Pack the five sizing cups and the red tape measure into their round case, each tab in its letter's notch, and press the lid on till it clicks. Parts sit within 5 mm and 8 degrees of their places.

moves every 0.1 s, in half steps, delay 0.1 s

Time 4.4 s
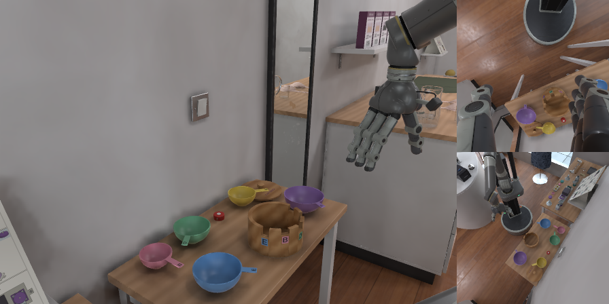C521 R596580453500600500409500459152t500408676i530590678m500590678r470590678e597487357

hold
B505500500
B517500500
B533500500
B545500500
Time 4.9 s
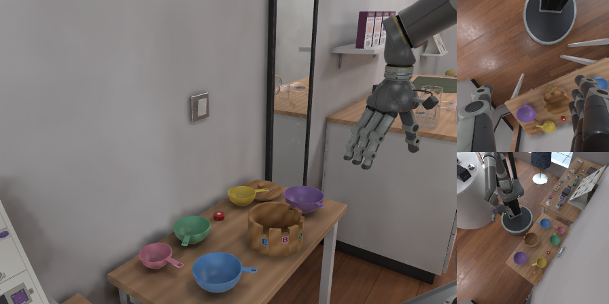C521 R594580457500600500409500459152t500408676i530590678m500590678r470590678e596487360

B551500500
B550500500
B543500500
B530500500
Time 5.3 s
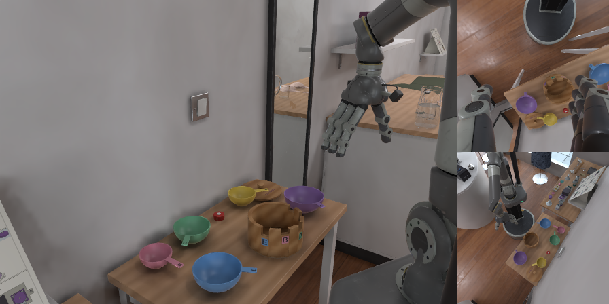C521 R585580478500600500409500459152t500408676i530590678m500590678r470590678e587487380

B514500500
hold
hold
hold
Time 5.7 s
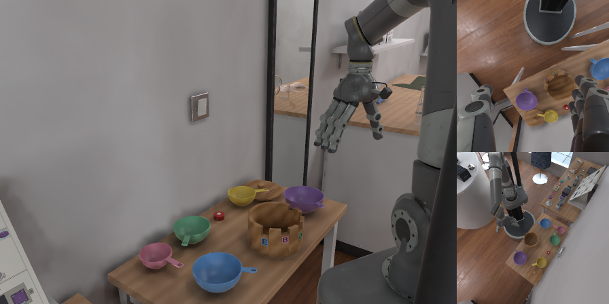C521 R583580483500600500409500459152t500408676i530590678m500590678r470590678e584487387

hold
hold
hold
hold
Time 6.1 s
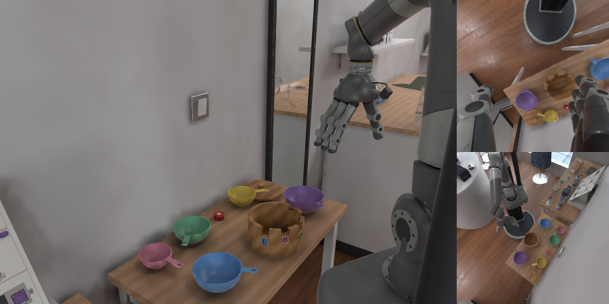C521 R583580483500600500409500459152t500408676i530590678m500590678r470590678e584487387

hold
R500496500
R500486500e500486500
R500474500e500472500
R500464500e500462500
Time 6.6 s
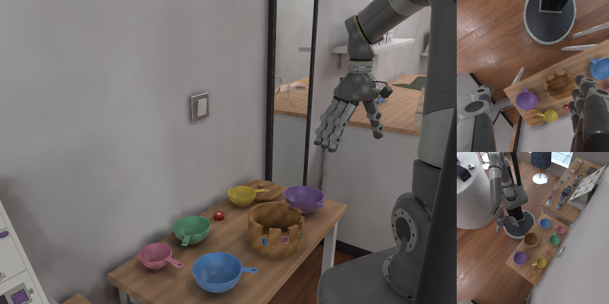C521 R583578483500600500409500459152t500408676i530590678m500590678r470590678e584486387

R500456500e500460500
R500448500e501458498
R501450498e501458498
R501458498e500458500
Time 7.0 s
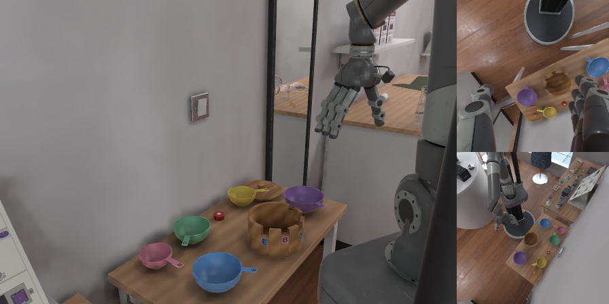C521 R582568483500600500409500459152t500408676i530590678m500590678r470590678e584477387

R500460500e499458502
R500460500e499458502
R500458500e500458500
R500458500e500458500
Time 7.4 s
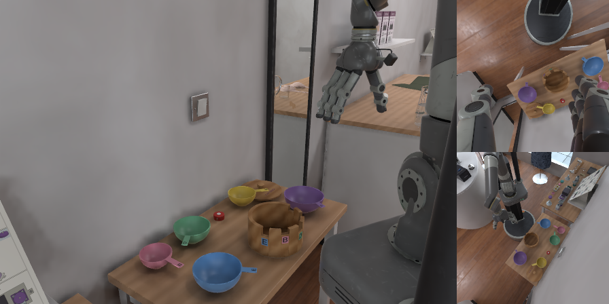C521 R583559483500600500409500459152t500408676i530590678m500590678r470590678e584468387

R500458500e500458500
R500460500e500458500
R500460500e499460502
R500462500e499460502
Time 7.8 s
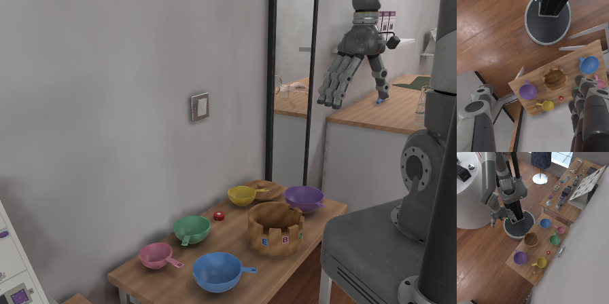C521 R583550483500600500409500459152t500408676i530590678m500590678r470590678e584458387

R500460500e500460500
R500460500e500460500
R502458501e500460500
R500460500e500460500
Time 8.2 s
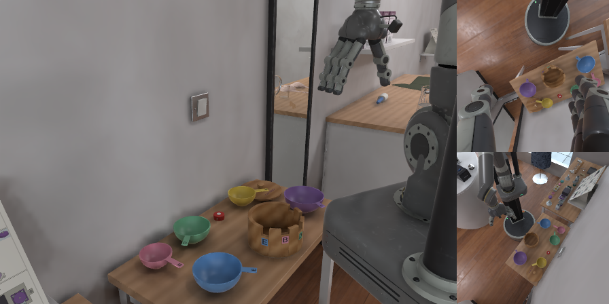C521 R583541483500600500409500459152t500408676i530590678m500590678r470590678e584449387

R500466500e499460502
R500474500e500462504
R500486500e501476503
hold
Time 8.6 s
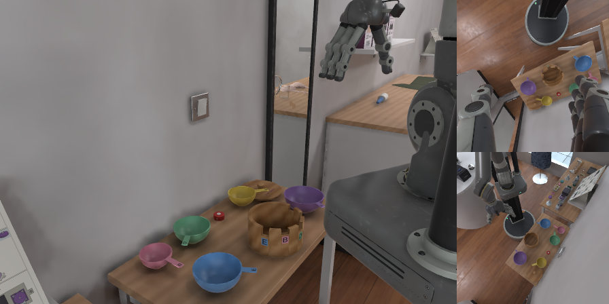C521 R582533483500600500409500459152t500408676i530590678m500590678r470590678e584441387

R500498500
hold
hold
hold
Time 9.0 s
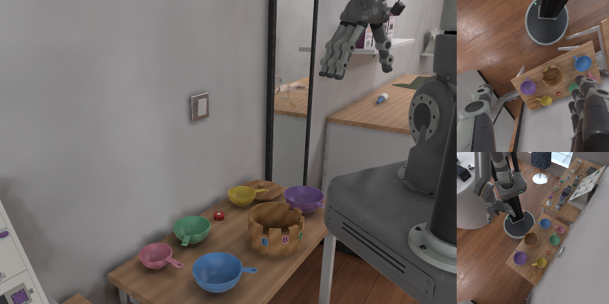C521 R583533483500600500409500459152t500408676i530590678m500590678r470590678e584440387

Ri500501499r500501499
Ri500509496r500509496
Ri500517491r500517491
Ri500526485r500526485
Ri500521487r500521487
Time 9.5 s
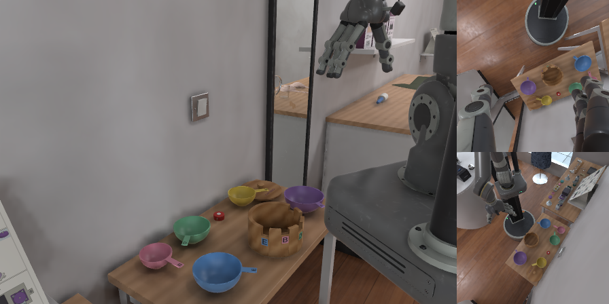C521 R583532483500600500409500459152t500408676i530603672m500590678r470603672e584440387

Ri500514490r500514490
Ri500509492r500509492
Ri500506495r500506495
hold
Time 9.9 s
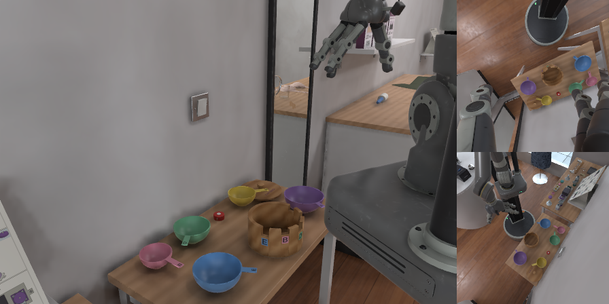C521 R583532483500600500409500459152t500407676i530622659m500590678r470622659e584440387

R499504502t500507500m500494500
R499516508500498500500t500512500m500488500
R496534516504492501500t500511500m500489500
R493550523507480503500t500509499m500490499
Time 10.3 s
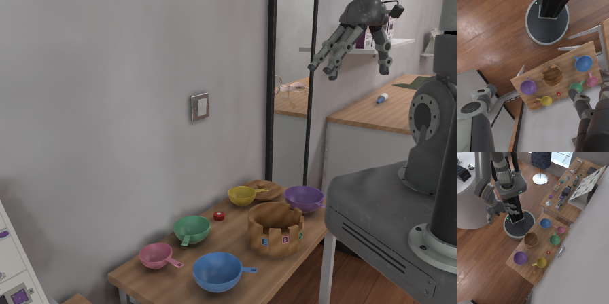C521 R582535484500600500409500458141t500416677i530625657m500580679r470625657e584440388

R495556524512472503500t500507499m500489499
R496556522514468501500t500507500m500489500
R496552522515466500500t500507500m500488500
R495550524516466498500t500507500m500488500
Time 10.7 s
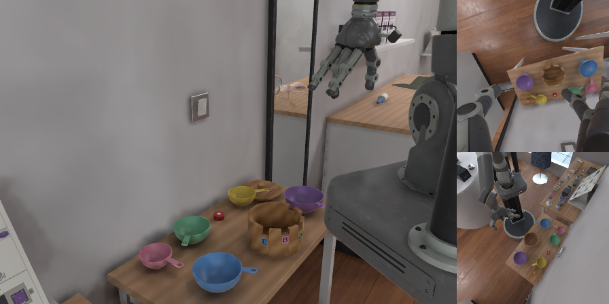C521 R581547490498600508420503439119t500425676i530625657m500567678r470625657e584440392

R493552523515466495500t500508500m500488500
R493554523516466493500t500508499m500488500
R492556525516466491500t500509499m500488500
R492558525515468489500t500509500m500488500
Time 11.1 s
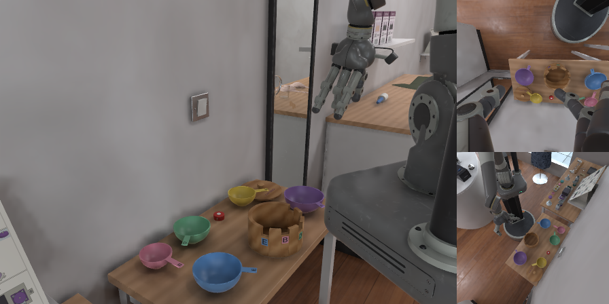C521 R580559495498598518439513422094t500434676i530625657m500552678r470625657e583441397

R492560525516468487500t500509500m500488500
R492562527515468484500t500510500m500488500
R493562528512470481500t500510500m500490500
R492564527510472480500t500510500m500495500
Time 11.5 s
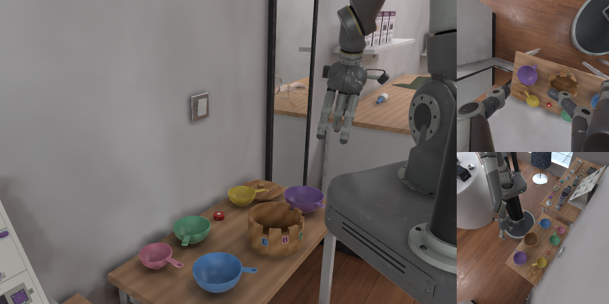C521 R578573501503596528462527412069t500445676i530625657m500537678r470625657e582443405

R491564529511472478500t500512500m500497500e462522552
R490564530510472476500t500512500m500498500e444526553
R489564528506474474500t500512500
R489564528503476471500t500502499m500495499
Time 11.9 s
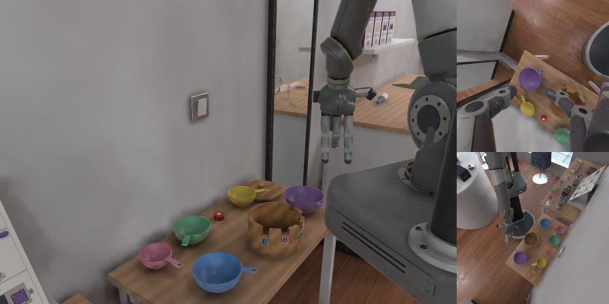C521 R576588508512593535487537408052t500458676i530625657m500533678r470625657e574448416

R490562530501476470500t500509498i500495504m500484496r500495504
R489562528499478470500t500505500i500500499m500501500r500500499
R491562529500480468500t500508499i500498502m500494498r500498502
R492560527496480466500t500501501i500503498m500508502r500503498
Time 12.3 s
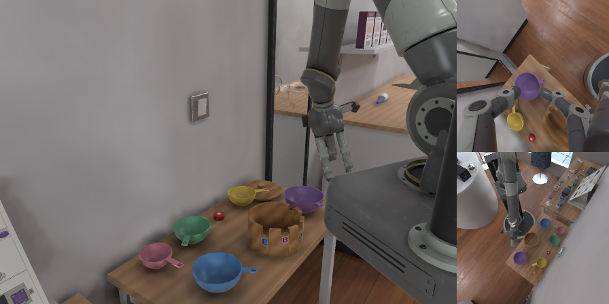C521 R575602514526589538511536408038t500465675i530622658m500526677r470622658e556459428

R490558524494482467500
R492558520491484468500
R493558517489484468500e430580524
R492556514487484469500e439578523
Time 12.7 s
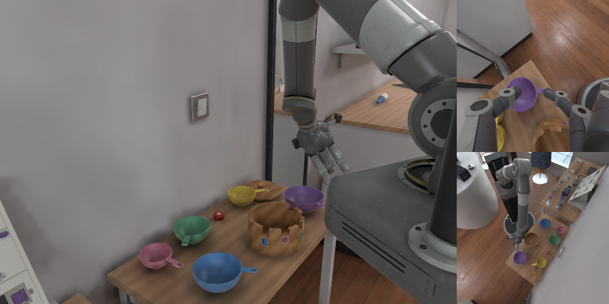C521 R573615519541583537532525409042t500466676i530625657m500531678r470625657e537475435

R493556512486484471500m500501500
R496560511484486470500
R496566509485488473500
R495572507488492482500
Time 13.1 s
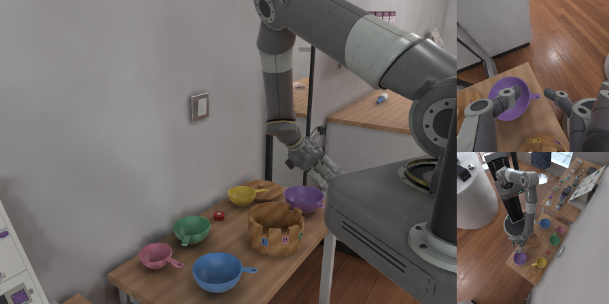C521 R573628522556576533546505411043t500465676i530625657m500532678r470625657e527492441

R499570504494496489500
R502550501498498495500
R498528499
R499510497
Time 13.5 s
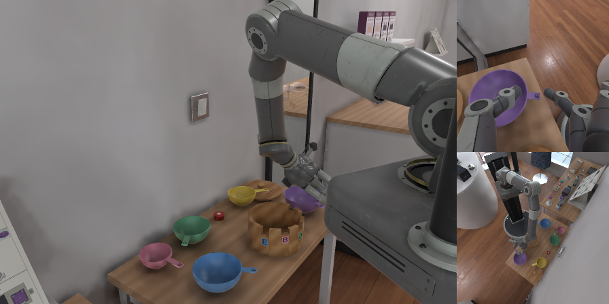C521 R572641522561573531548497412044t500465676i530625657m500532678r470625657e523508446

R500502500
hold
hold
hold
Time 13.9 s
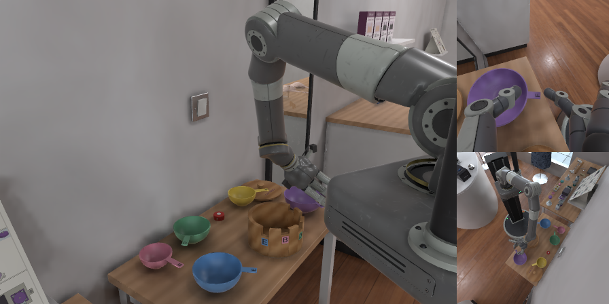C521 R572642522561573532548498413044t500465676i530625657m500532678r470625657e523509446

R503514499
R505528498
R505538498
R503540499
R501532498
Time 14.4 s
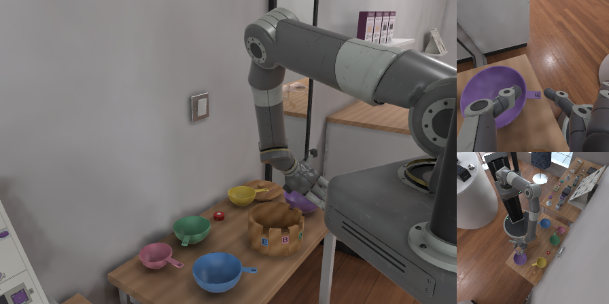C521 R573647522561573532548498412044t500465676i530625657m500532678r470625657e523513447

R500518500
R500508500
hold
hold
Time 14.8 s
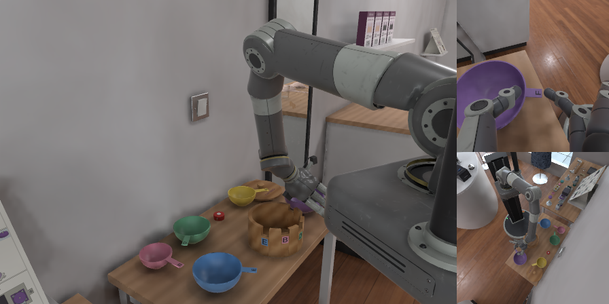C521 R573652522561573532548498412044t500465676i530625657m500532678r470625657e522518448

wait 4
Rt500505500m500495500
hold
R501502498t500505500m500495500
Rt500505500m500495500
R500500500t500505500m500495500
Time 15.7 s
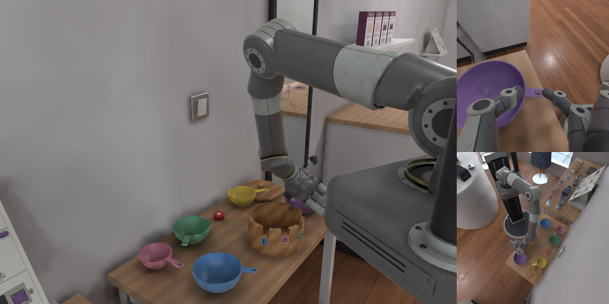C521 R573652522561573532548498413035t500470676i530625657m500528678r470625657e522518448

Rt500503499m500494498
Rt500510497i500496503m500483494r500496503
Rt500518493i500493506m500472488r500493506
Rt500519493i500493506m500471488r500493506
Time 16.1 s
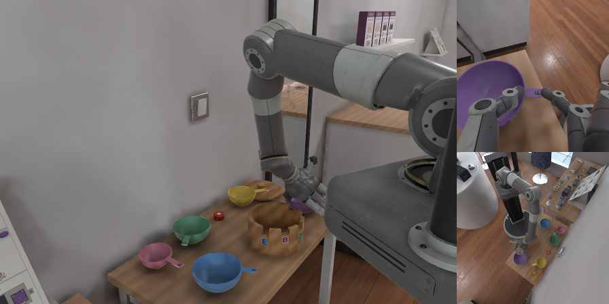C521 R573652522561573532548498413030t500472676i530622659m500525678r470622659e522518448

Rt500520493i500492506m500470488r500492506
Ri500492506r500492506
Ri500492506r500492506
Ri500492505r500492505
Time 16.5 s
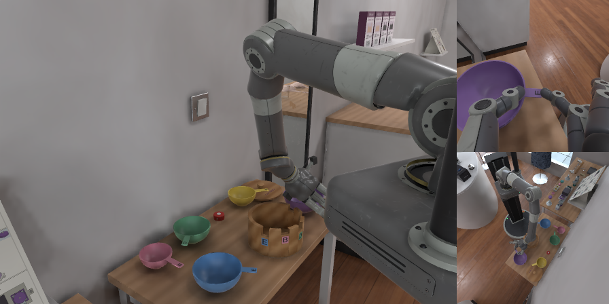C521 R573652522560573532548498412029t500473675i530613667m500525677r470613667e522518448

hold
R500496500
R500494500i500495503r500495503
R500492500t500520493i500494503r500494503
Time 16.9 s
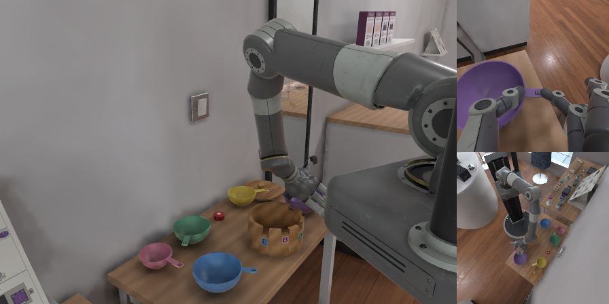C521 R573652522560573532548498413029t500472675i530605671m500525677r470605671e522517448

R500490500
R500486500i500496502r500496502
R501482498i500496502r500496502
R499478497
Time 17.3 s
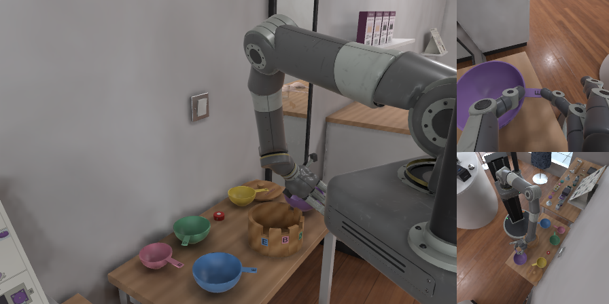C521 R573649522561573532548498413029t500473675i530599675m500525677r470599675e522515448

R498462495500498500500
R499442491500492500500
R501428487502480501500e481436456
R506424485500470500500e470438441
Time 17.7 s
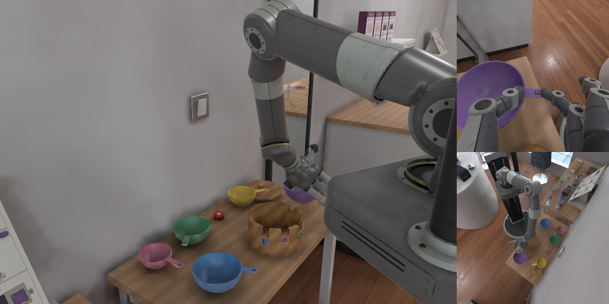C521 R573639521559573535553498415029t500473675i530596676m500525677r470596676e522507445

R502430479500466500500
R494440472500464500500
R489460463500468500500
R485480462500474500500
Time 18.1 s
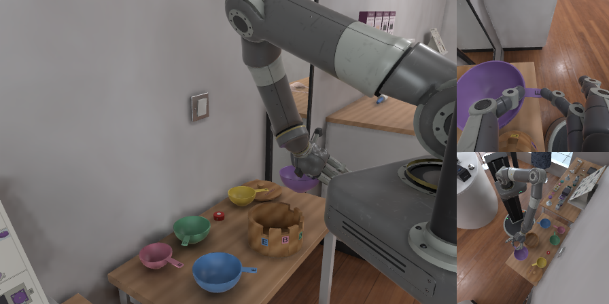C521 R572625515547574549574498432029t500473675i530596676m500525677r470596676e513497429

R484490466501476498500e404600389
R482496465501474498500e412624381
R476498458502468501500e435624386
R471498454502464501500
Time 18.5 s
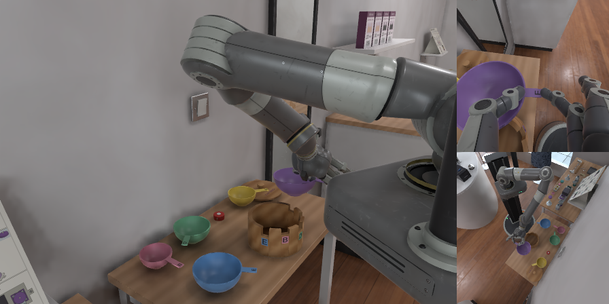C521 R568623507536574557586498449029t500473675i530596676m500525677r470596676e494515405

R471500454502462501500
R468504455500462500500
R466506456500464500500
R468520461500464500500
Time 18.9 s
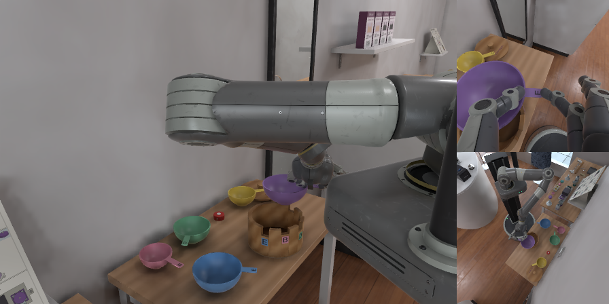C521 R561623497519573565597498475029t500473675i530596676m500525677r470596676e488535384

R473542470499462502500
R481560482499468502500
R493568495500478500500
R500560500499486502500
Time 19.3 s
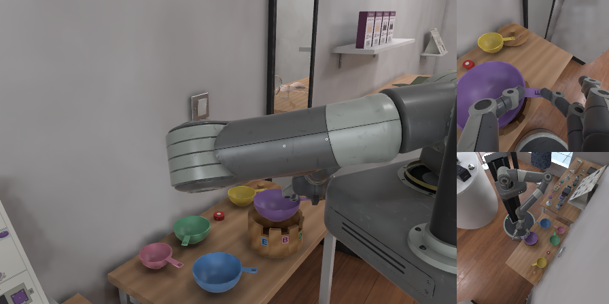C521 R555632491502573568600498500029t500473675i530596676m500525677r470596676e488551376

R502542501
R502524501
R501510498
hold
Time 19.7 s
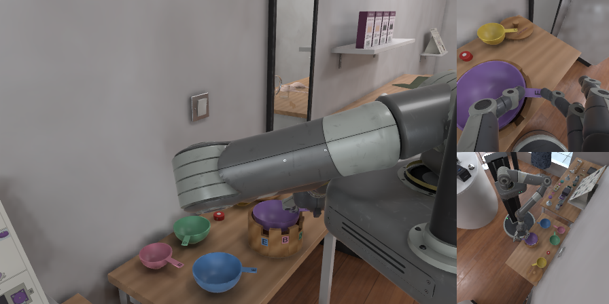C521 R555640492499574568600498504029t500473675i530596676m500525677r470596676e490560377

hold
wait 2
R500506500e499494508
R500516500501500503500e499494513
R500528500e502504512
